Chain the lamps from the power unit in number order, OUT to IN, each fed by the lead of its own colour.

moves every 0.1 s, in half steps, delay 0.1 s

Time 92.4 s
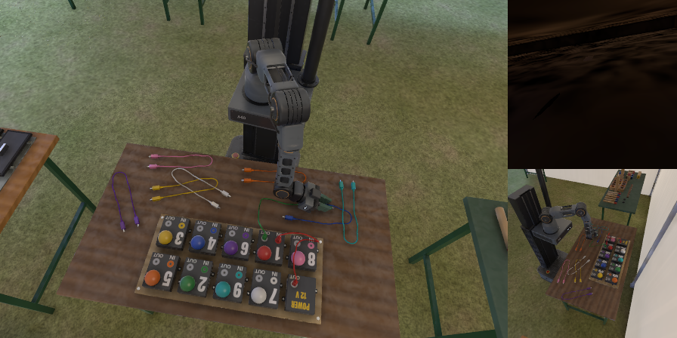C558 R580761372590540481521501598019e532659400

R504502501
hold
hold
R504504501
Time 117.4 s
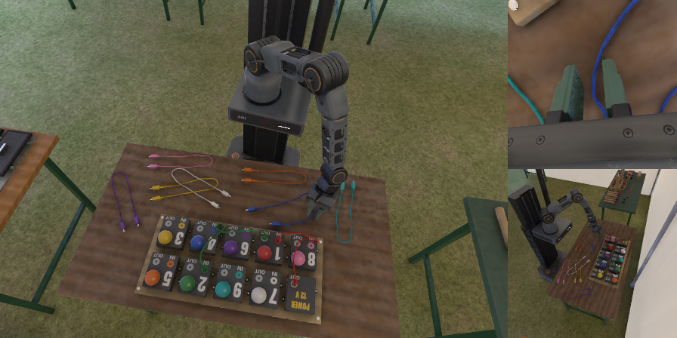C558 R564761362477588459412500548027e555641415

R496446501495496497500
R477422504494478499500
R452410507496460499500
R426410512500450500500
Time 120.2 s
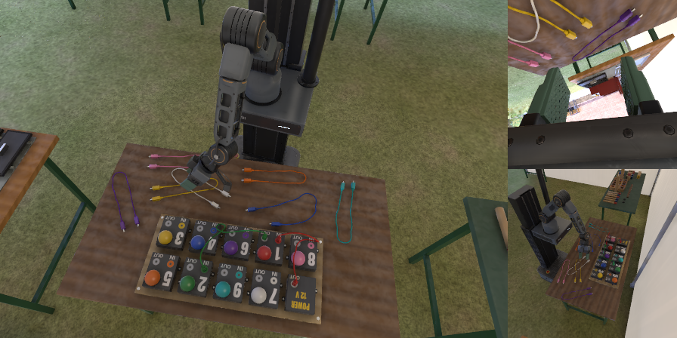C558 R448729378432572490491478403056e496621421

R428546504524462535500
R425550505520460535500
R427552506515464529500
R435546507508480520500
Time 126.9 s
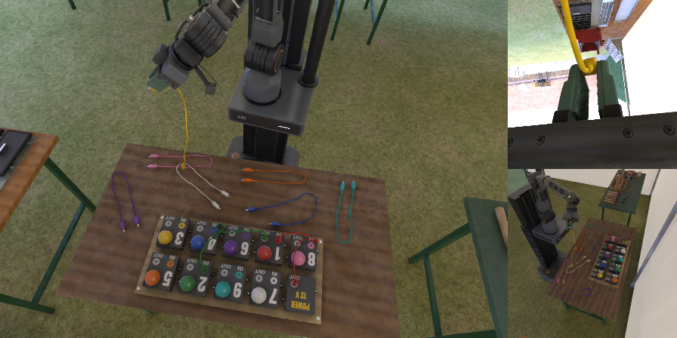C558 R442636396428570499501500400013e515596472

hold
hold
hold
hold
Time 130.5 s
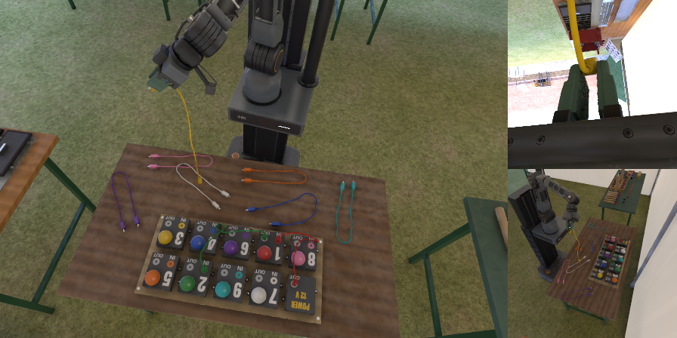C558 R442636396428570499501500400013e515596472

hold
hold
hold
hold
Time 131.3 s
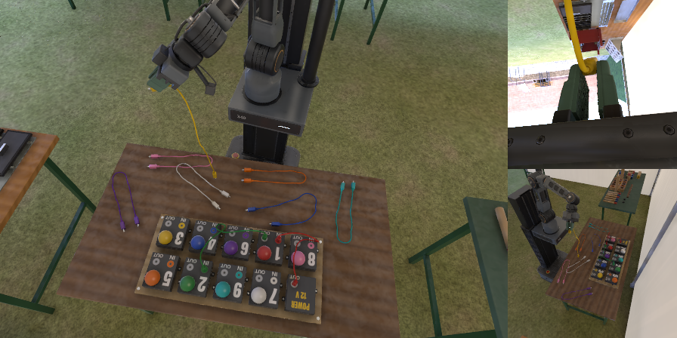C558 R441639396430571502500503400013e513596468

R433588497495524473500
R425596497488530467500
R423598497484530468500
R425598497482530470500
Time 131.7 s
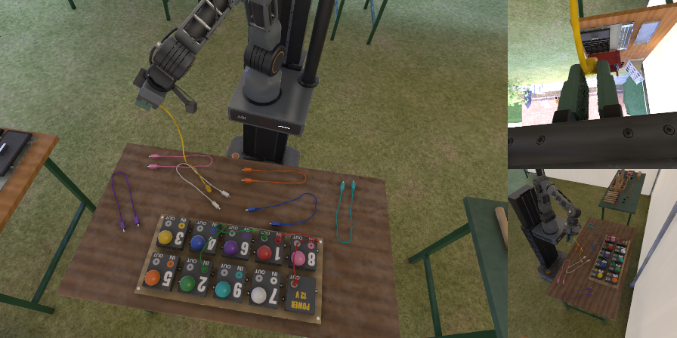C558 R426658395447584510482500402013e501600455

R427596498479532471500
R425598497477532473500
R425598497476530475500
R427598496474530476500
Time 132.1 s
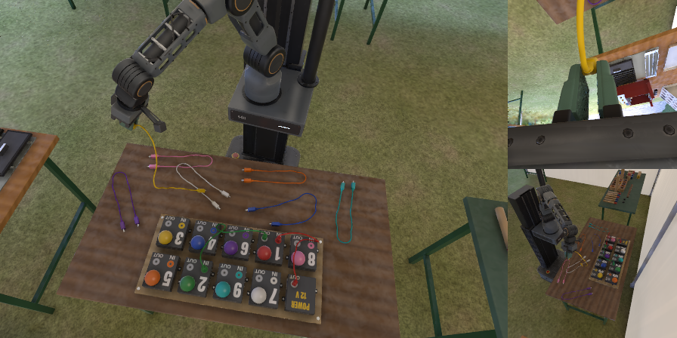C558 R410680395468595506459492409013e484609445

R432600493474532478500
R437604487473530480500
R443606480473528482500
R459608471473526482500
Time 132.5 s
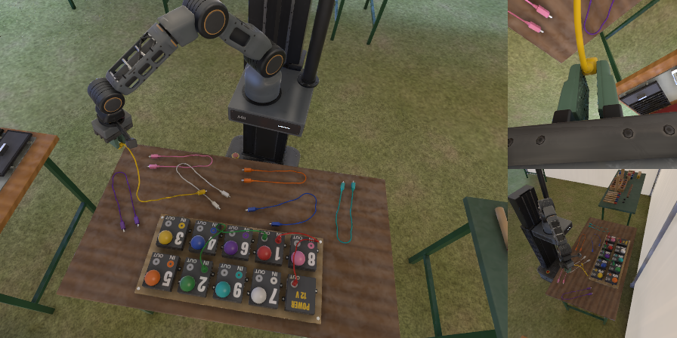C558 R396702393484598493438485423013e467624441

R482608460475522481500
R524590444476516479500
R565566431478512479500
R596536429480510478500
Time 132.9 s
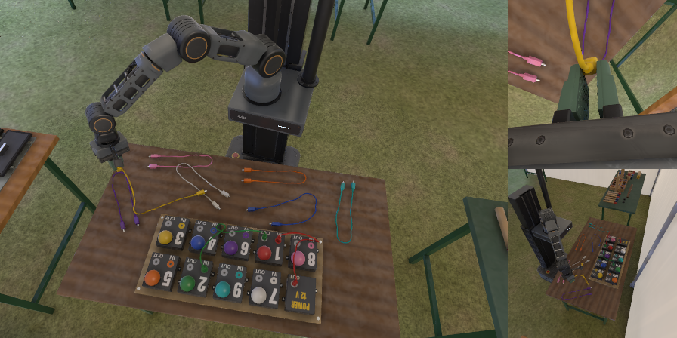C558 R396722383497597477425483437013e461635436

R611516434482510478500
R615504437482510478500
R616506438484510476500
R615514437486508477500
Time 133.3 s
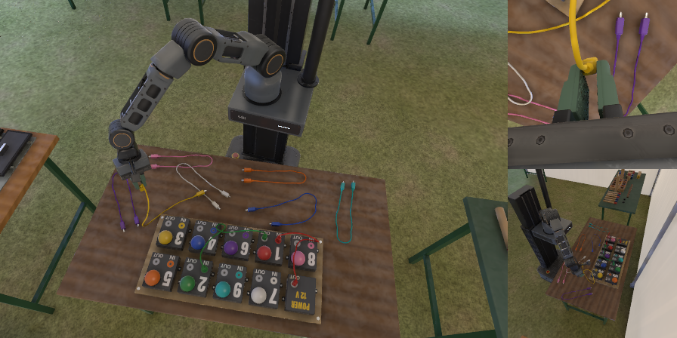C558 R418726369509593464417487445013e467631431

R608528438488510479500
R589554440492512480500
R565576448496512481500
R539576459496506487500
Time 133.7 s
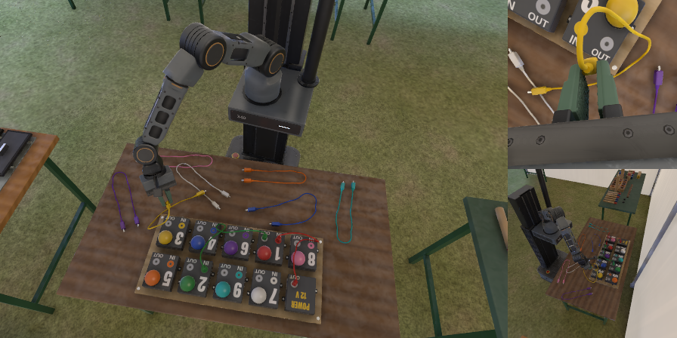C558 R439735356520588457412497453013e471636423

R522560474499500494500
R509534487
R501512496500498500500
hold
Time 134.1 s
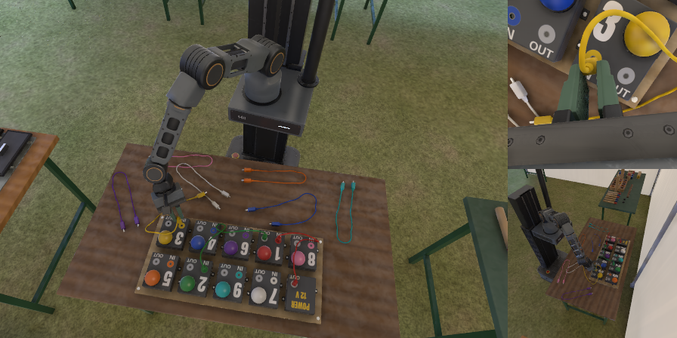C558 R443746352523587456411501454013e470643419

hold
hold
hold
hold
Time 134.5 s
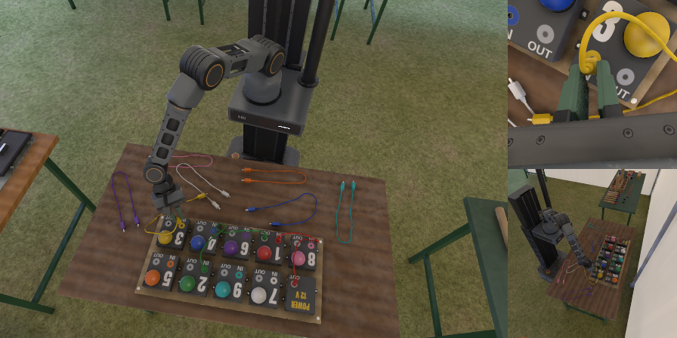C558 R443746352524587456412500453013e470643420

hold
hold
hold
R502510498
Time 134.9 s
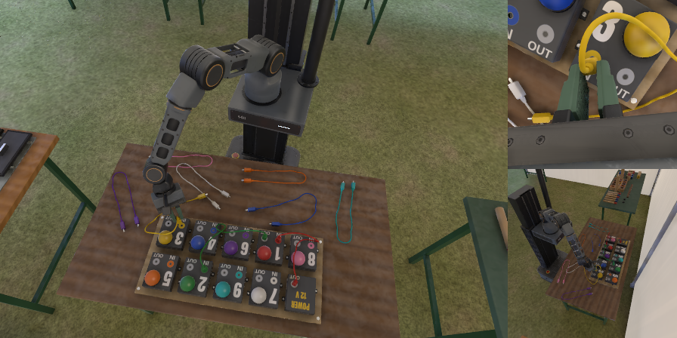C558 R443746352524587456412500453013e470643420

R505520497
R505522497
R502516498
R502516500
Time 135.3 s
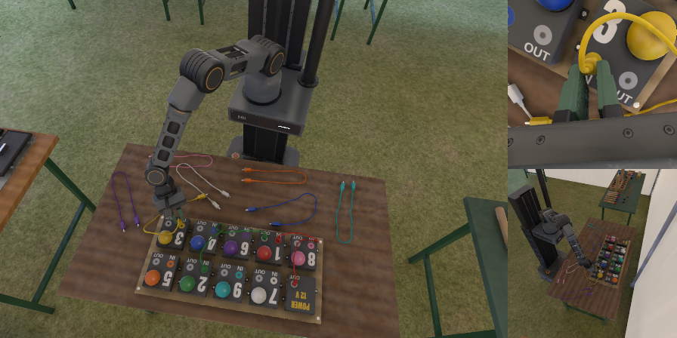C558 R443749351524587456412500453013e470646418

R502518502
R504524503
R504528503
R504526503
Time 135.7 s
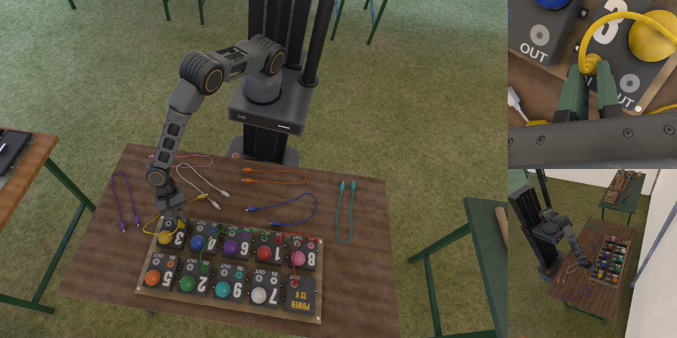C558 R444752351524586455412500453013e469648418

hold
hold
R502510502504500501504
R502502502504500501510
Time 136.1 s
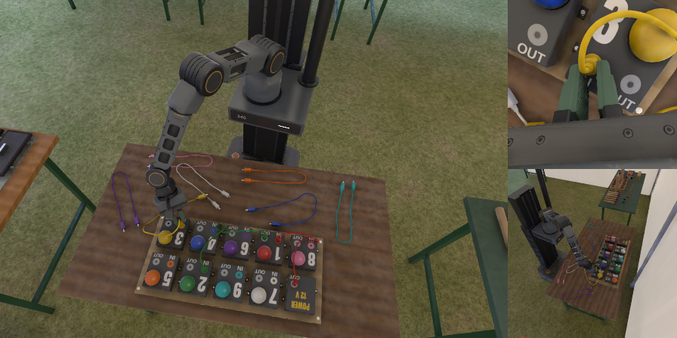C558 R444752351524586455412500453013e469648418

R502500500
hold
R500498500
R498496502
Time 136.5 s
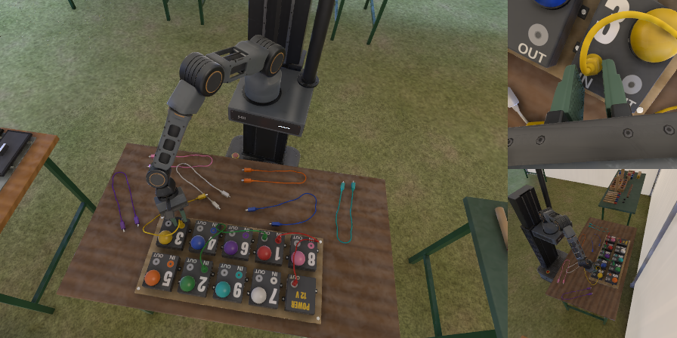C558 R444752351524587456412500453023e470648418

R494478511500502500500
R490456520500506498500
R488436528505516487500
R489428533509526475533
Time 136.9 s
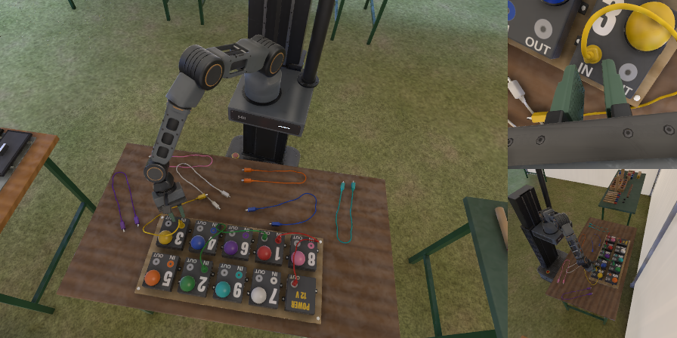C558 R442744355524586455409504458023e470641422

R492424531513532466500
R494422529516532462500
R497422526520532463500
R497420526522532464500
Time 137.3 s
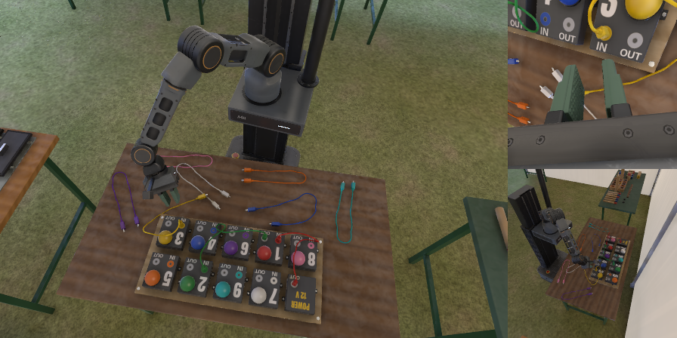C558 R441727361535583458407531483030e470632428

R505416527525530466500
R510416531529530467500
R520424533531528467500
R527436538533524468500
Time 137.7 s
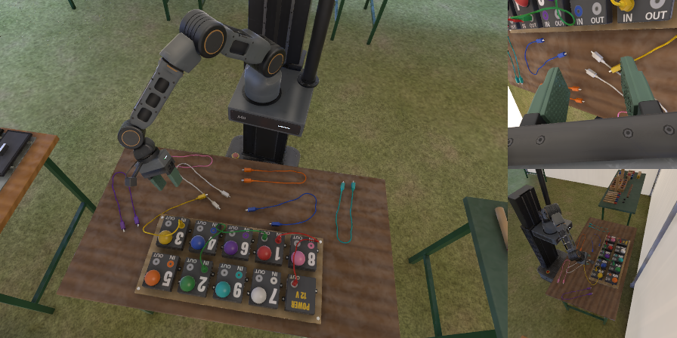C558 R443710368547581465416553512056e472624434

R532456543537522469500
R534480545539520469500
R529508538541518469500
R523528529542516472500
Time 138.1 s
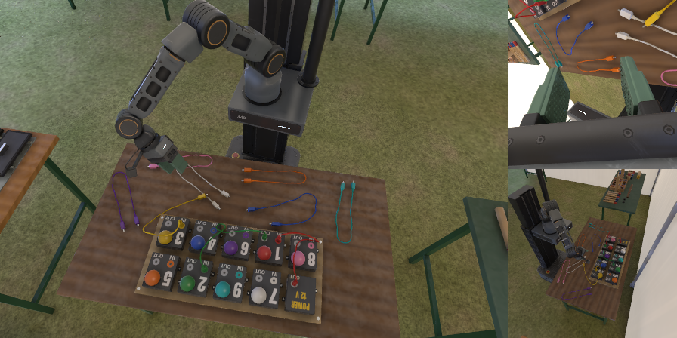C558 R450705377560577479434563540056e473622435

R515542519544514474500
R512548513544512476500
R509552508545512478500
R507554505547512481500
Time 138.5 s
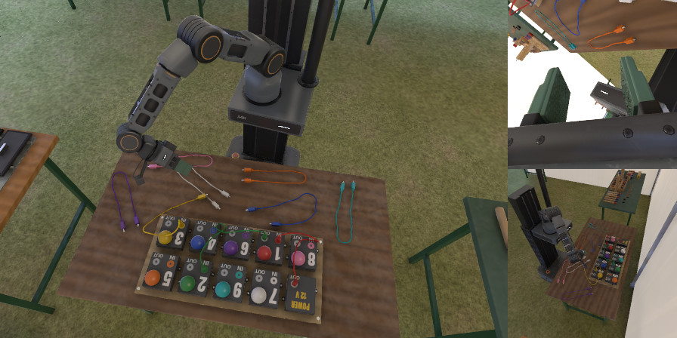C558 R452715380572569496450556566056e468633429

R505556503550510484500
R504556501549510487500
R504558499551508490500
R504560499550506494500
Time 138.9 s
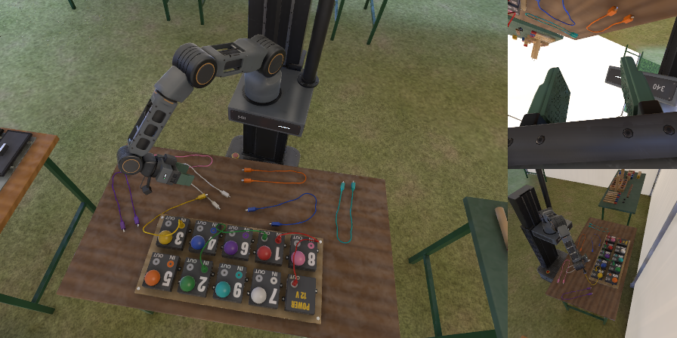C558 R453726380579559515460532586056e464650422

R504564499551506498500
R504564499549506502500
R504560503535504501500
R504552503516502499500
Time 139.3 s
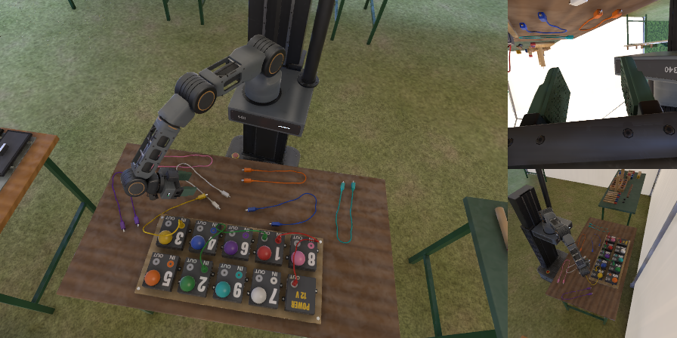C558 R454740380581551530464502593056e463670417

R504532503506500499500
hold
hold
hold
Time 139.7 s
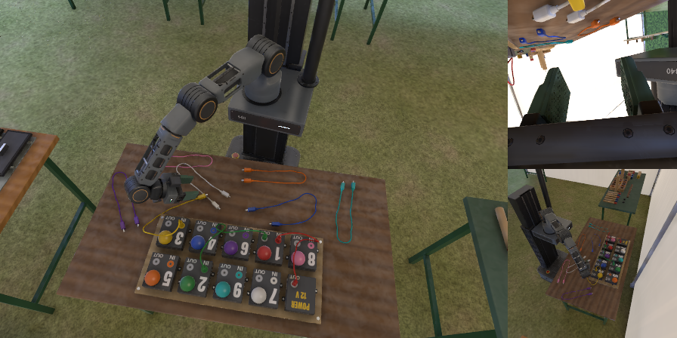C558 R454744381581550532464499593056e463674417

R506520499501508494471
R515542499502518488500
R518552502503522486500
R518550502503520486500
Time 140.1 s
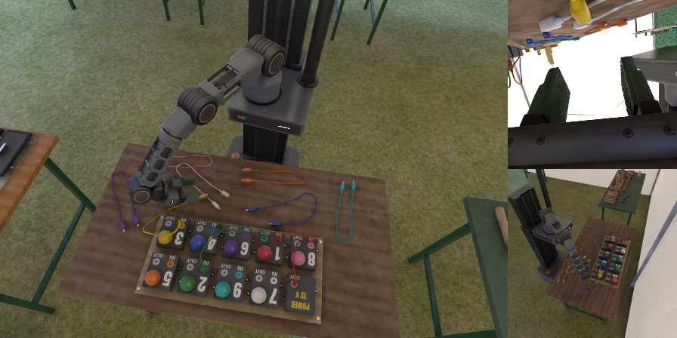C558 R457751381587544524473500596053e462681418

R514548503502512490500
R510544502
R506532501
R504520501
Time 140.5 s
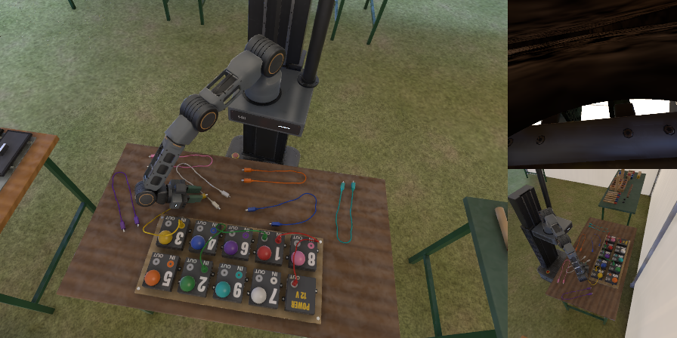C558 R459760381590539520479500598027e463691420

R500510500
hold
hold
R500500500500500500473
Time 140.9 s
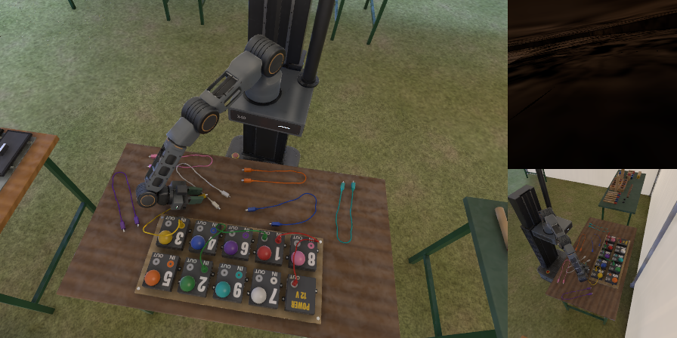C558 R459761381590540520479500598027e463692420

hold
hold
hold
hold
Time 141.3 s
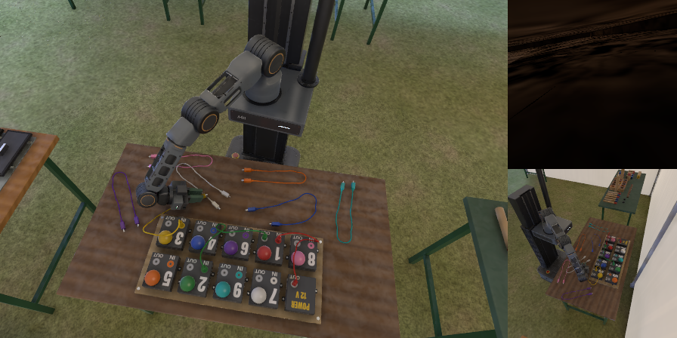C558 R459761381590540520479500598014e463692420

hold
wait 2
R500474500502500498500
R498444498500500498500
R498416491483500505500
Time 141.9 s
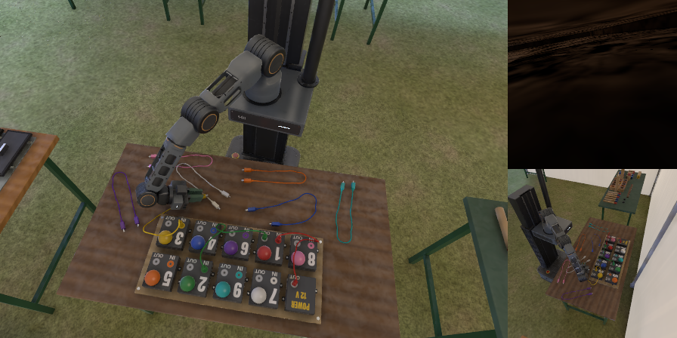C558 R459758381590539520479500598013e462686419

R500404488463500513500
R503404484453498521500
R504414482452496525500
R502424478453492529500
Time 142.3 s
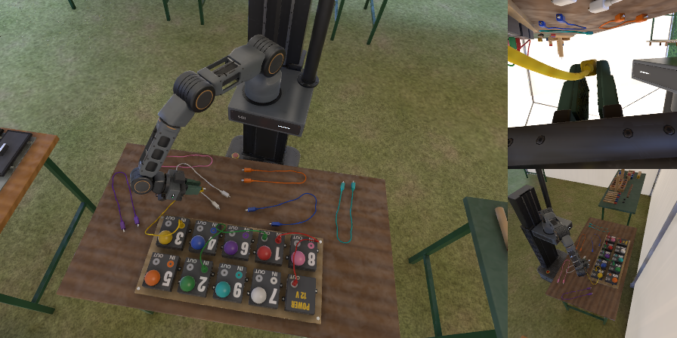C558 R459739378585553508477523594013e463654420

R503430476455490532500
R502438470457488532500
R501446464459486533500
R498456457459482533500
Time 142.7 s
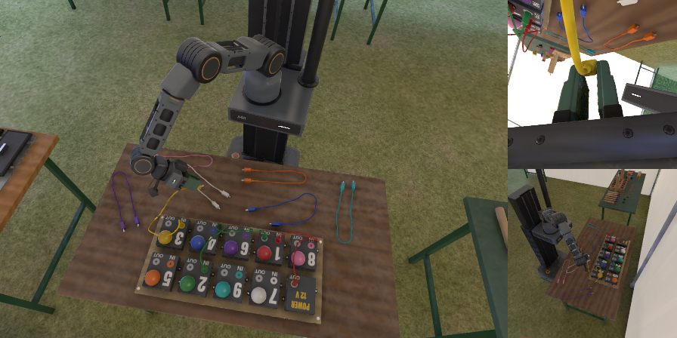C558 R460724373570571494461545580013e471635425

R498462451461480533500
R496468446461480533500
R497474442462480535500
R496478438462480535500
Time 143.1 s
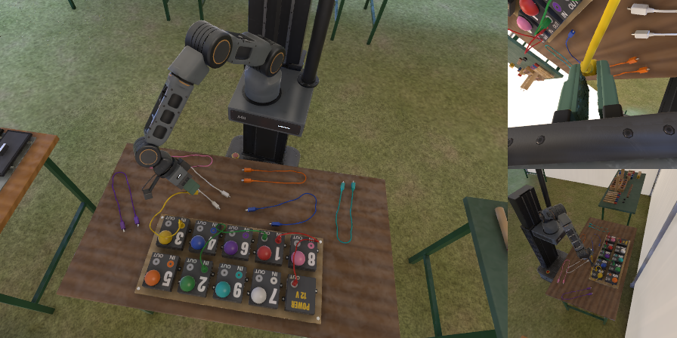C558 R459717362553583480439553558013e478627426

R497482434464478536500
R495486432466478538500
R494490427466478538500
R493496425468476538500
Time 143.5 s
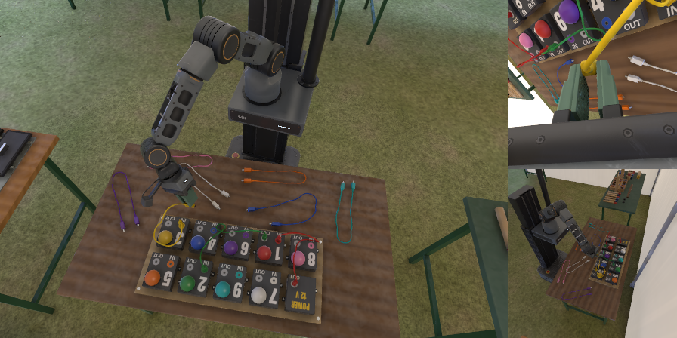C558 R459713348534587465417545533013e483625424

R493504423469476541500
R491516421471476541500
R493534423475476542500
R492558429479476545500
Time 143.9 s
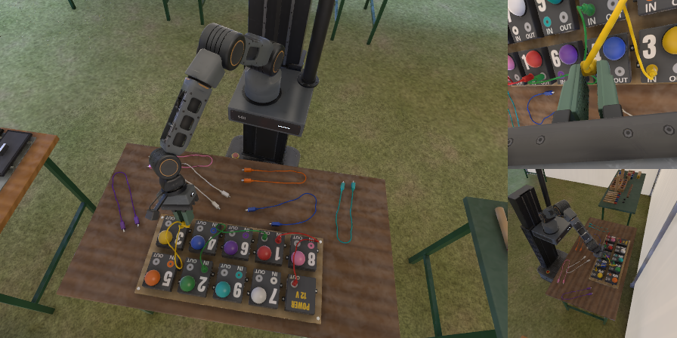C558 R457715331516586451403523509013e485630418

R494578440483478544500
R497602455491486527500
R500616467500494508500
R500604478
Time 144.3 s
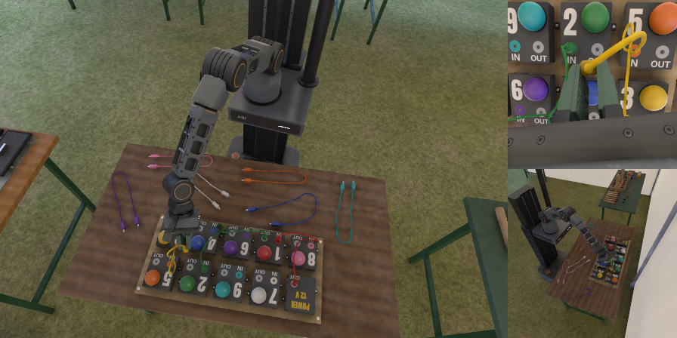C558 R456733319502583444400499494013e485646409

R501574484502498498500
R501540494
hold
hold
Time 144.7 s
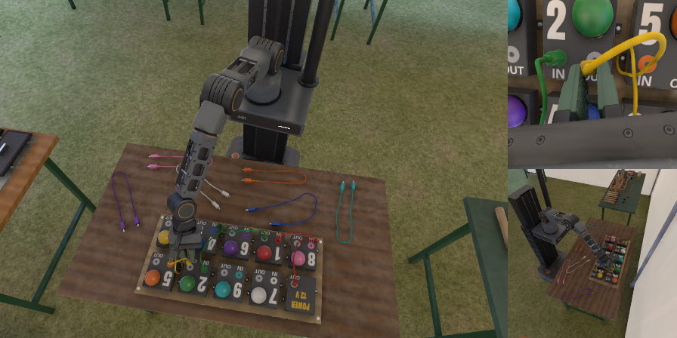C558 R456746316503584446400499493013e484655406

hold
R499514496498502500500
R497524493494502499500
R497526495
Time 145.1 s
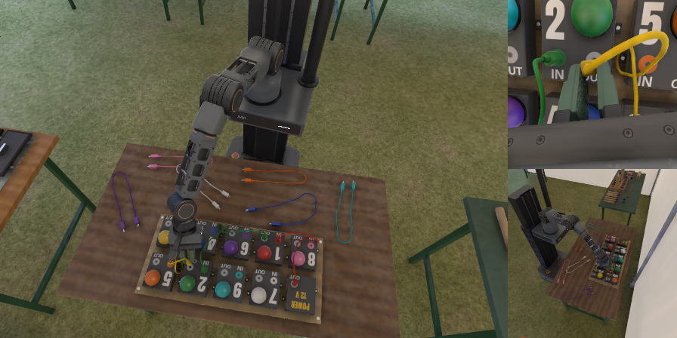C558 R456748316503583445400500494013e484658405

R498518498
R502516500
R502518502
R501524504
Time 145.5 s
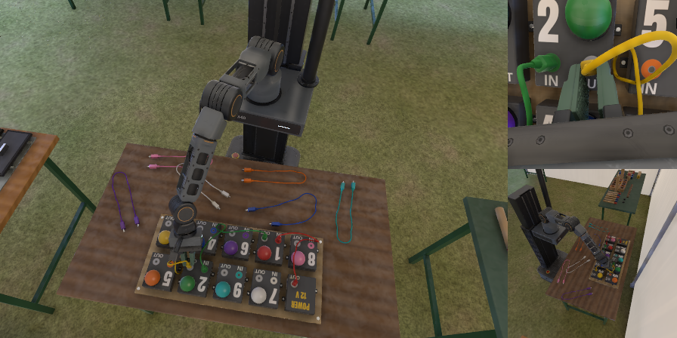C558 R456751315503582443400500494013e484660405

R501526506
R503524505
hold
hold
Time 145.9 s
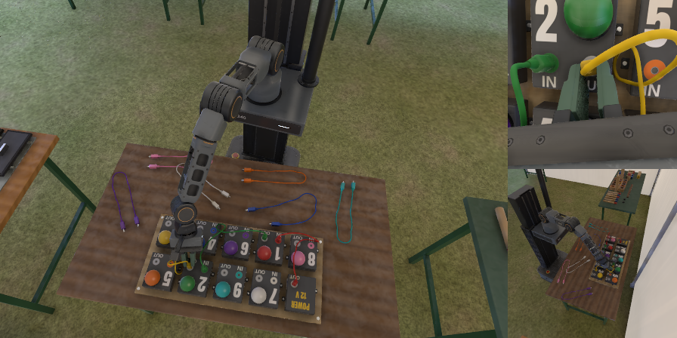C558 R456752315503581442400499494013e484661405

R502510502504500499504
R500502502504500499510
R500500500
hold
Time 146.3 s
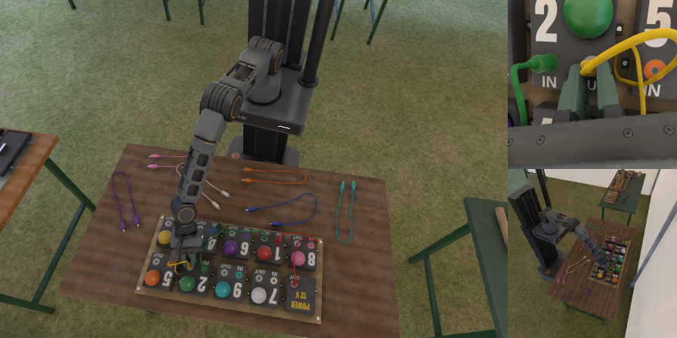C558 R456753315503582443400500494018e484661405

hold
R499494504
R499476514502500498500
R498450528504500499500
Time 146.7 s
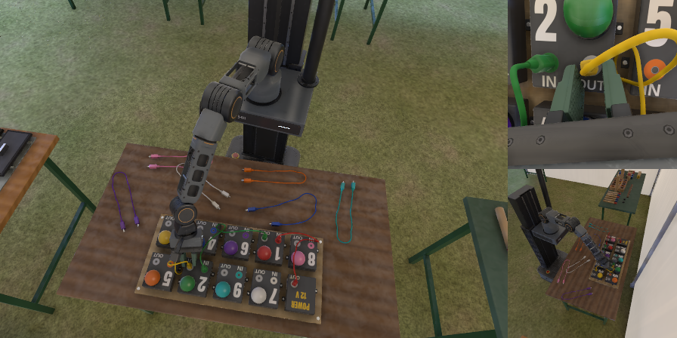C558 R456752316503582443400500494023e484659405

R495418544511492504500
R493394554518482512533
R497384556521476518500
R509386559524474521500
